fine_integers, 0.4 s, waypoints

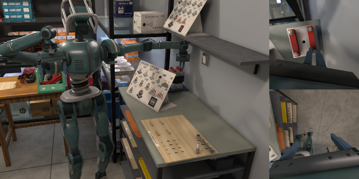R 360 -298 418, 0 0 -100, 0 -100 0, 110. L 182 828 203, -19 17 -97, 67 74 0, 12. Base. Camera 1558 -638 842, -75 53 -40, 58 82 1
35966,-29841,41759,-31411,6,18,11000,18197,82766,20349,-10398,-27049,-1401,1240,0,0,0

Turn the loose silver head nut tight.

35955,-29832,41763,-31413,5,19,11000,18114,82937,20445,-15937,-24467,-2275,941,4,0,0
